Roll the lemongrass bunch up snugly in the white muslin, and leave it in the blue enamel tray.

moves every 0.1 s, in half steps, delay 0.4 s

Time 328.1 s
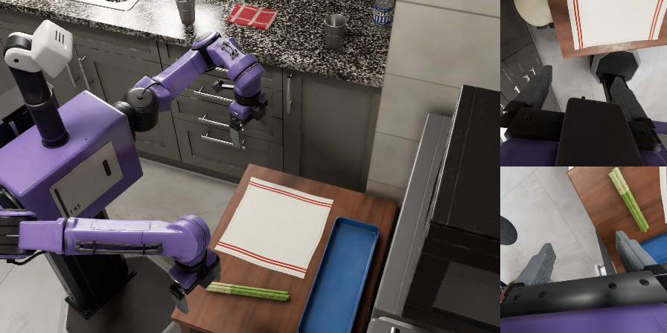C549 R452792413500600500564500577094e368729413 L480788531500600500436500423094e452769601

hold
B500500505
B500500517
L499500502 B500500536
B500500553
R502498505 L499500506 B500500566
R502498505 B500500573
B500500575
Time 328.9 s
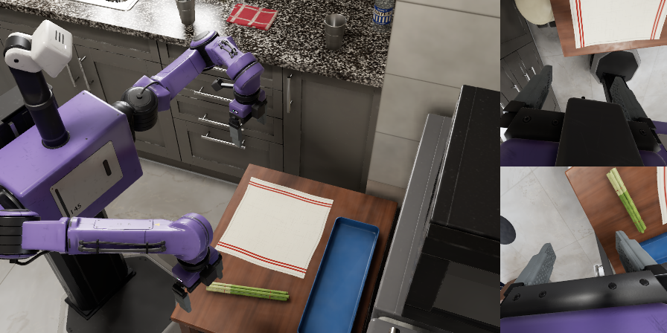C549 R456792417500600500561500580094e372729413 L479788536500600500439500420094e448769605

R499500502 B500500571
B500500562
B500500549
R499500497 B500500531
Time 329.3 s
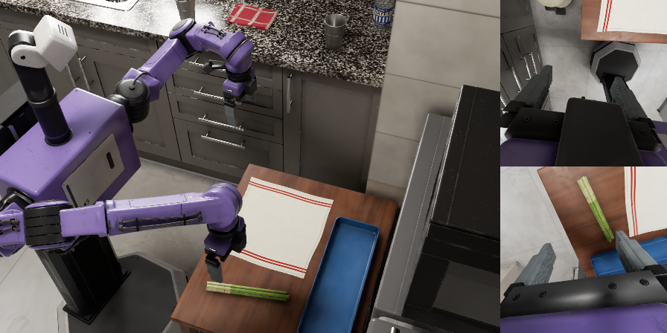C549 R472792439500600500544500590094e391729419 L471788561500600500456500410094e427769622

R500500496 L502500496 B500500513
R499500493
hold
hold
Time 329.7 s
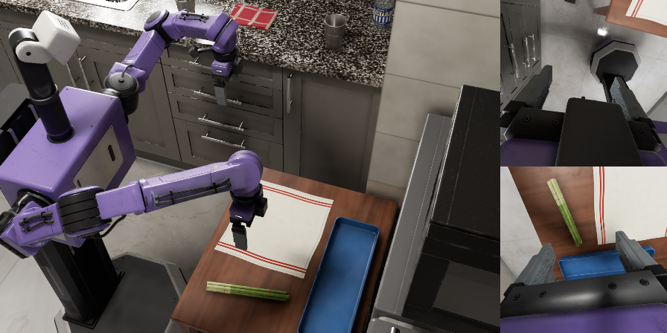C549 R481792458500600500531500595094e403729426 L463788578500600500469500405094e410769632

L500500500
hold
hold
hold
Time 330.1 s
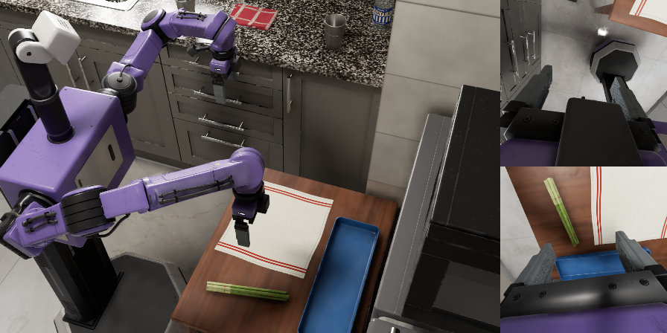C549 R481792457500600500531500595094e403729426 L463788577500600500469500405094e410769632

R498536475500496500500
R494572452500492500489
R491608433500488500500
R492620431500488500486
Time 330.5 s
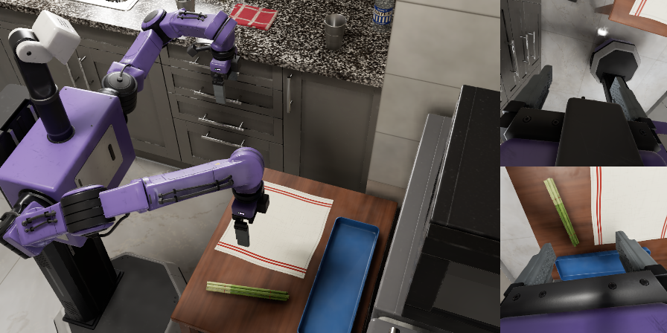C549 R481792457500600500531500595094e403729426 L463788577500600500469500405094e410769632

R491628440500488500500
R492630453500488500486e514548462
R493634466500486500500e520552474
R497628477500486500500e522552483
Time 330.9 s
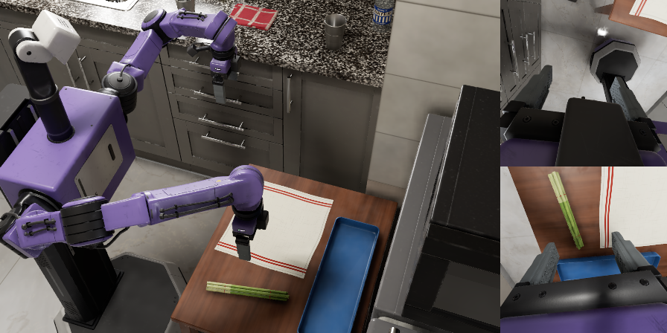C549 R480805449500600500526500597070e403733418 L463788577500600500469500405094e410769632

R497594486
R499552493
hold
hold
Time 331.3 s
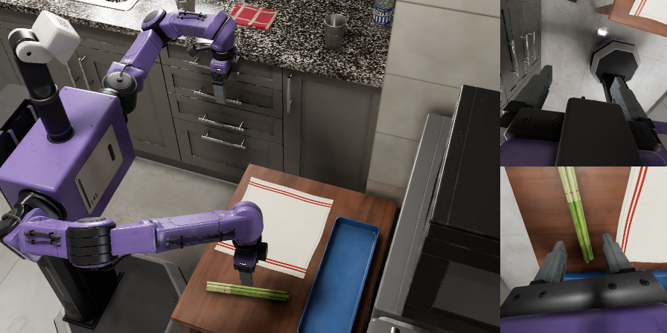C549 R479827442500600500519500598056e406741413 L463788577500600500469500405094e410769632

hold
hold
R500530500500500500496
R499556502500500500492
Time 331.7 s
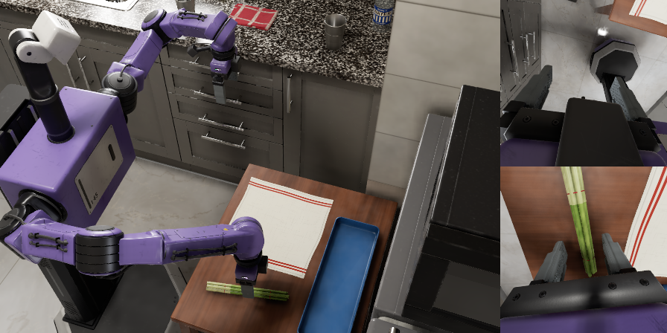C549 R478833441500600500517500599056e408744412 L463788577500600500469500405094e410769632

R497570501
R499560502500500500490
R500538500
R499522502
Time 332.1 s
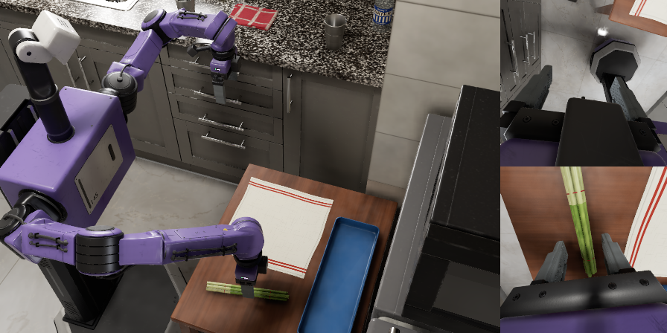C549 R478837441500600500517500599048e408746412 L463788577500600500469500405094e410769632

hold
hold
R500502500
R500502500500500500487
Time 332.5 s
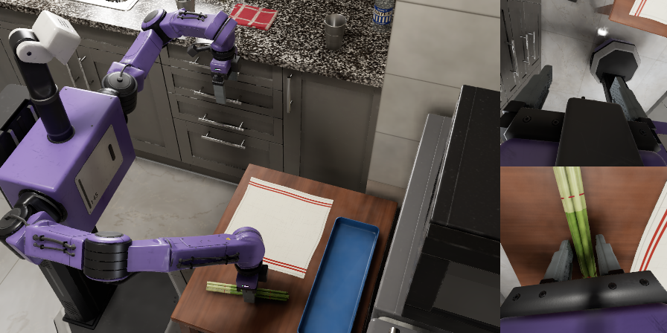C549 R478845442500600500517500599038e410750412 L463788577500600500469500405094e410769632

hold
R498500499
hold
R498500499500500500496
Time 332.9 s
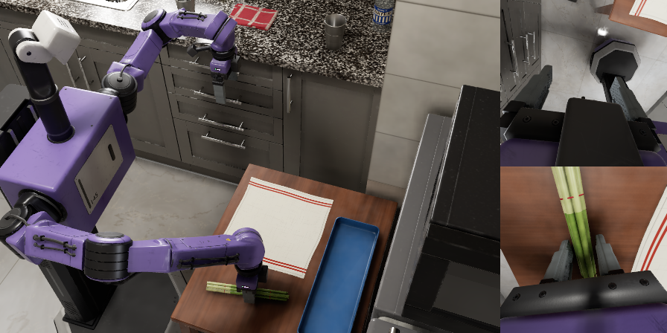C549 R478845442500600500517500599027e411751412 L463788577500600500469500405094e410769632

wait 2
R501480507500508500500 L507508490500514500500
R503460519500516500500 L515516480500526500500
R505446535501528498500 L521524470500538500500
R504448547500538500500 L524528469500540500500
R504458558500546500500e506472537 L522528468500542500500
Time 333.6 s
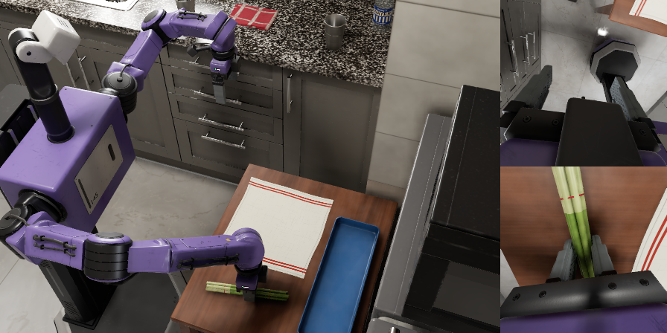C549 R478845442500600500517500598027e410750412 L463788577500600500469500405094e411769632

R506466563500550500500 L522528468500542500500
R506474568500550500500 L522528468500542500500
R508478569500550500500 L522528468500542500500
R507484570500550500500 L522528468498542499500
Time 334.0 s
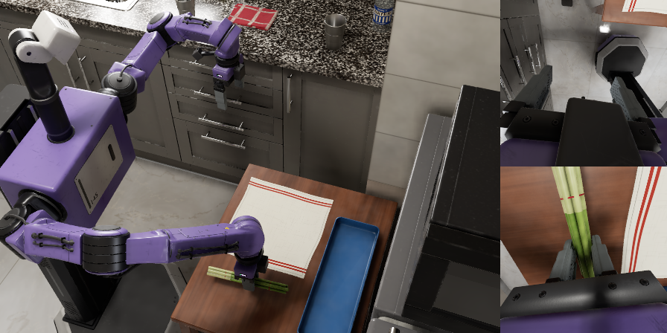C549 R479837448500600500535500594027e410746416 L467793572500600500449500414094e416771630

R507488570500550500500 L522528468499542497500
R506492572501550498500e510500533 L522530468498540499500e523502486
R504494571501550498500e514500549 L523530471501540498500
R506496572503550499500e513500556 L523530471500540500500e526502485
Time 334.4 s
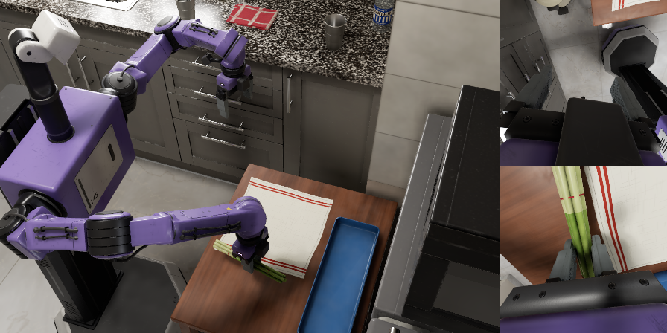C549 R480833459500600500560500580027e412744423 L470797567499600500430500428094e421773627

R506500572500550500500e513504562 L521532470501542498500
R506502572500550500500e513510556 L521532472500542500500
R506506572500550500500e513514556 L521532472500542500500
R506508572500550500500 L521534472500542500500
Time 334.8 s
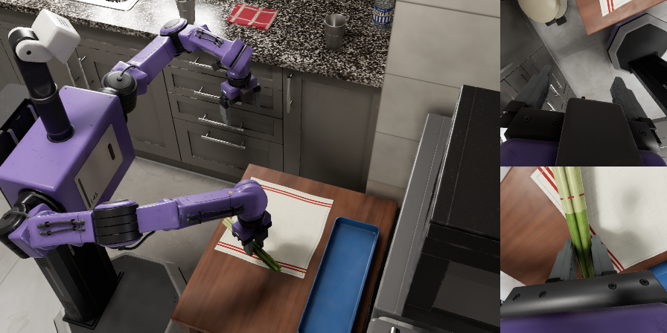C549 R481832471500600500580500560027e415744431 L474802562500600500416500446094e426774625

R507512570500550500500 L519534471498542499500
R505516570500550500500 L518536473498542499500
R505520570501550498500 L517536475498540499500
R505526565501550498500e512536544 L516538477501540498500
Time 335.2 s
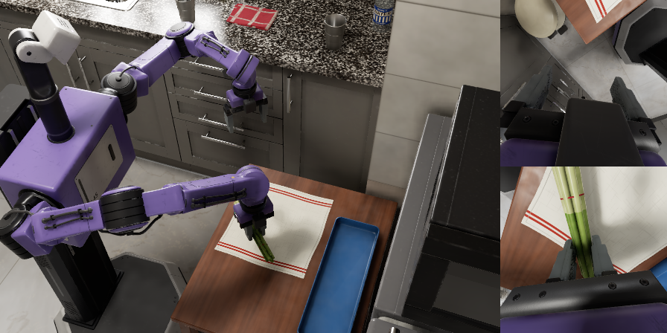C549 R482833482500600500594500535027e417746440 L478807558499600500405500468094e430776622

R505530559501548498500e515546532 L516538477501540498500
R504532547503550499500e517552516 L516540478501542498500
R504532536502550501500e513552510 L516540478500542500500
R503530523501550498500e510540507 L512542481500542500500
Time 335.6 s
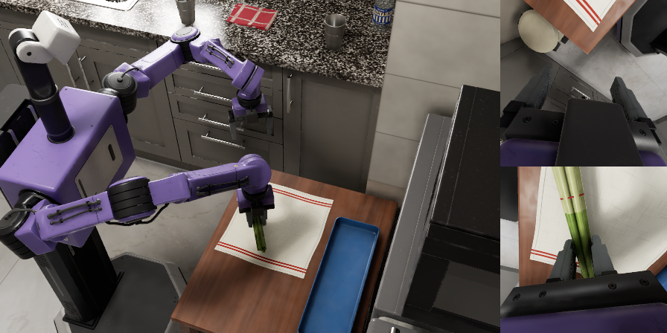C549 R483836494500600499600500508027e419750449 L481813553500600500400500490094e433778620

R500528515500548500500 L511542485500542500500
R501524509500536500500 L507544488500542500500
R499518506500524500500 L505544493500538500500
R499512502 L502532494498528499500
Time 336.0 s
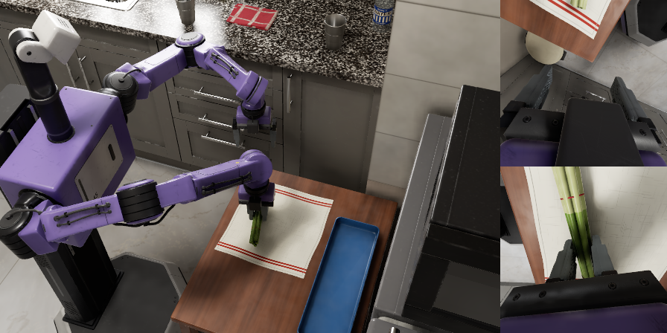C549 R484841500500600500598500480027e421758452 L483820550500600500401500514094e436782617

R500506500 L501518498
hold
hold
hold
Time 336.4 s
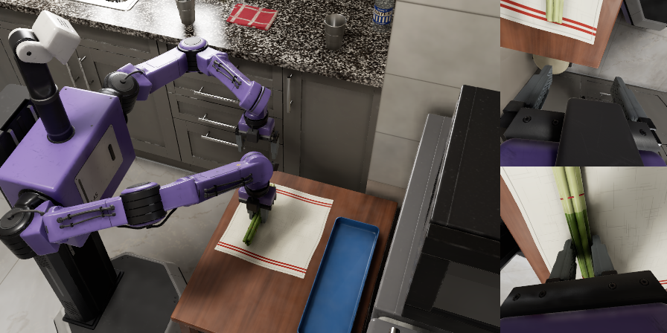C549 R484845502500600500593500463027e421761453 L484827549500600500406499535094e436785616

hold
R500500500500500500518
hold
hold
hold
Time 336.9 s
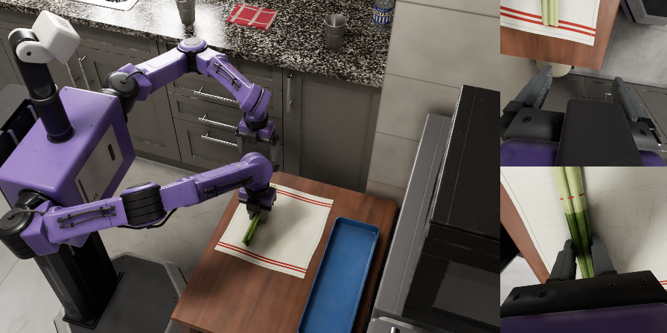C549 R484845502500600500593500463027e421761453 L484828549500600500407500537094e436785616

R495482491 L495506487500500500477e506512492
R488448482 L485520463e515522480
R469430465 L476534440500500500463
R438440452 L470546427
R410470442500500500493 L470552428500500500483
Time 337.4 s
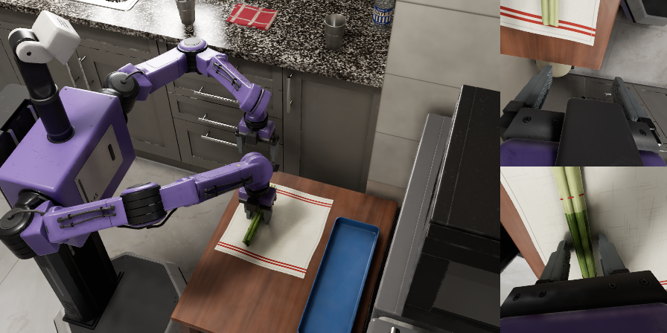C549 R484845502500600500593500463045e421761453 L484828549500600500407500537094e436785616

R391498440 L472558434
R396524449499500502488 L478558445
R412546461 L481554457500500500500e512534472
R439558474501500503500 L487544469e507530479
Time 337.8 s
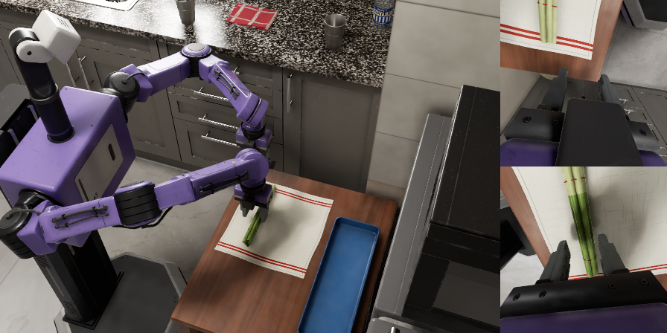C549 R478836496500600500593499463045e418749443 L481833540500600500407500537035e440790611

R465558485 L492536479e502526486
R483544493 L495524487
hold
hold
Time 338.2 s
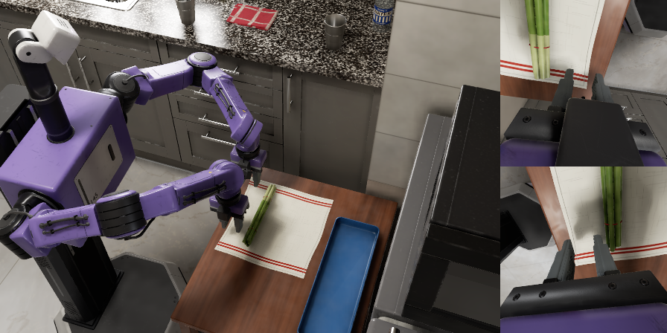C549 R463840488501600500593499463032e415744432 L477842531500600500407500537032e442795606

hold
L500504500
hold
R498506499499500502468 L500504500500500500468
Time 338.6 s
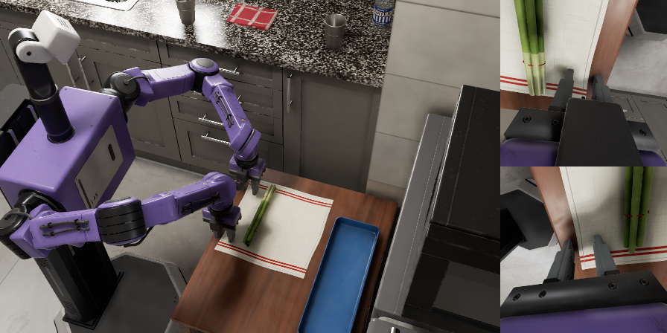C549 R460846487500600500593500463032e416746431 L476846529500600500407500537032e442797605

hold
hold
R500506500
hold
hold
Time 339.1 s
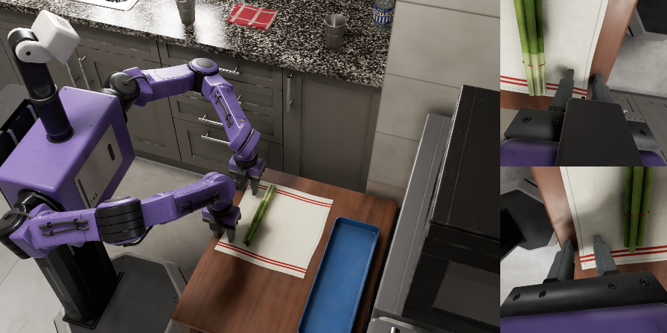C549 R460846487501600500593499463009e416746431 L476846529501600500407501537004e442797605

R482498506 L483498508
R466492514 L466490514
R450488520 L450486520
R448484521 L448482521
R463478515 L463478515
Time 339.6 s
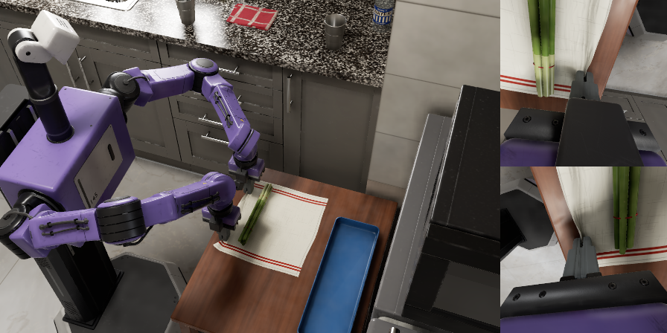C549 R459846487500600500593500463002e416746431 L476846529501600500407501537002e442797606

R485472505 L484474506
R510466496 L510468498
R525464491 L526464489e519494482
R537466485 L538466483e523504473
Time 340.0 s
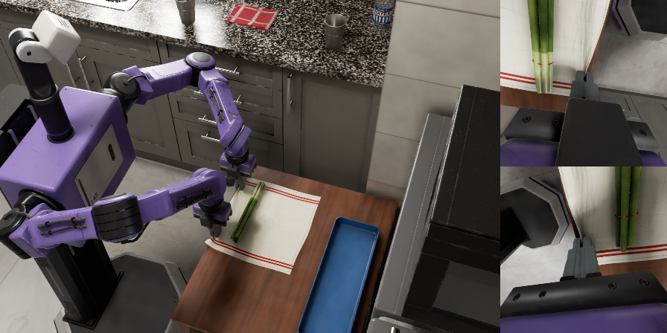C549 R451844490500600500593500463002e414742431 L468843532501600500407501537002e439794611

R547472481 L547472481
R553484477 L552484479
R556496476 L555494478
R550504480 L551502478
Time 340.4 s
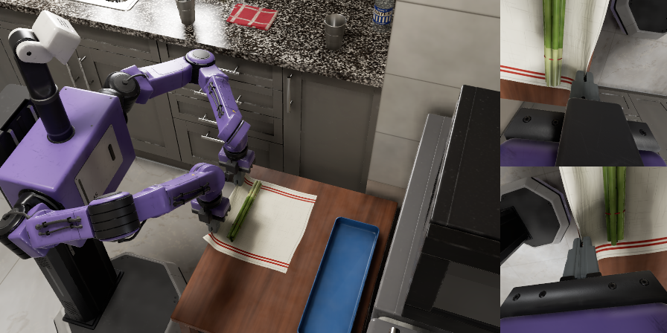C549 R454838489500600500593500463002e413741430 L471838531500600500407500537002e441792609

R542508483 L543508481
R531510487 L533510488
R524510490 L524510490
L513506495
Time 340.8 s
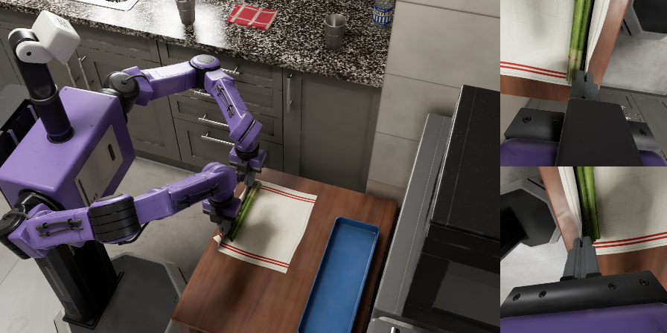C549 R463836486499600500593500463002e414743430 L479836527500600500407500537002e445793603

hold
hold
L500500500
hold
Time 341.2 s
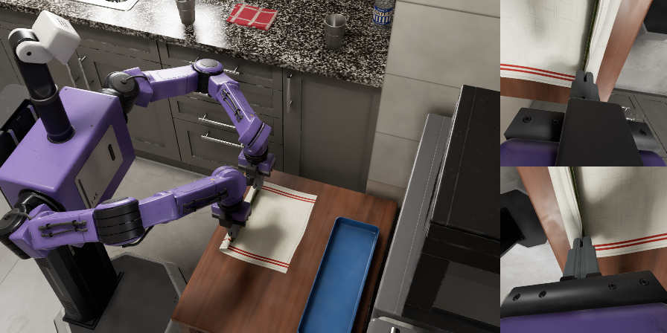C549 R467838484500600500593500463002e415745430 L484838526500600500407500537002e447794600

hold
R505494498495500485520 L505494498495500485520e491506511
R508488497491498470530 L508488497490498472530
R510482496486498457500 L510480496487498460500
R510478498485498453510 L510476498485498454511e468508541
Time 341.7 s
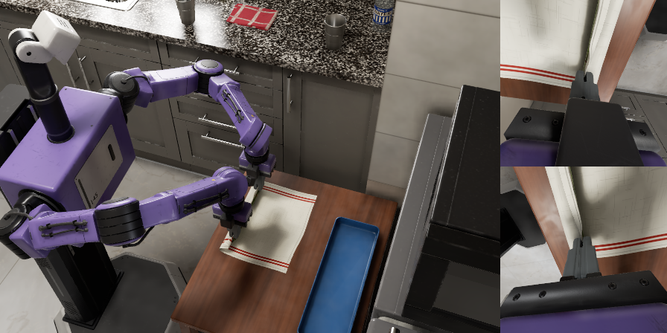C549 R467838484500600500593500463002e415745430 L484838526500600500407500537002e447794600

R512476498484498452500 L510476496485498453500
R512476497485498453510 L512478497484498452510
R512476497485498454500 L513476495484498452500
R512474497485498454510 L513474495484498452510
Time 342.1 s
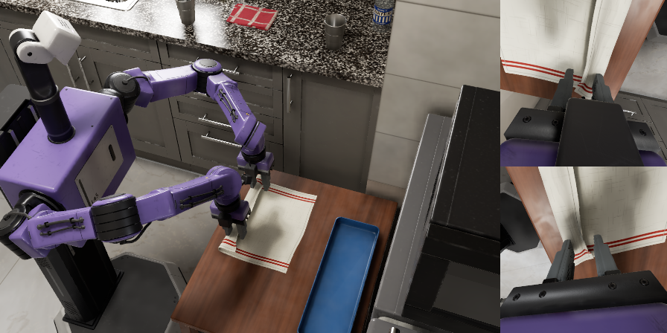C549 R469836483515599495592484464042e412739432 L486836525515599495408516536042e444795605

R512474498483498454500 L511474494484498452500
R512474498484498452510 L511474494485498453510
R512474498484498452500 L511474494485498453500
R512474497485498453510e487486551 L511472494485498453510
